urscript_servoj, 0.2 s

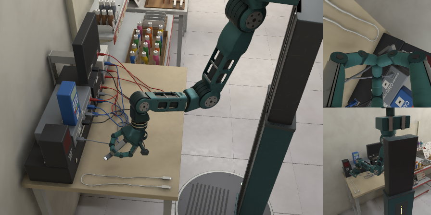R joints -37 13 94 12 -98 18, 465 313 118, 60 43 -68, 71 11 69, 0, tips 0 -7 138, 7 4 134, -8 5 138. Torso joints 789. Base. Camera 69 1140 1220, 18 -70 -69, -97 -26 1
servoj([-0.6380, 0.2267, 1.6458, 0.2153, -1.7112, 0.3070])
rq_move(255)
set_thumb([0.000, -0.007, 0.138])
set_index([0.007, 0.004, 0.134])
set_middle([-0.008, 0.005, 0.138])
set_torso([0.789])
set_base([0.000, 0.000, 0.0000])

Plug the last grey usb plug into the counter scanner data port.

servoj([-0.6689, 0.3097, 1.5404, 0.2904, -1.6248, 0.6634])
set_thumb([0.000, 0.007, 0.127])
set_index([-0.003, -0.001, 0.125])
set_middle([0.010, -0.006, 0.123])
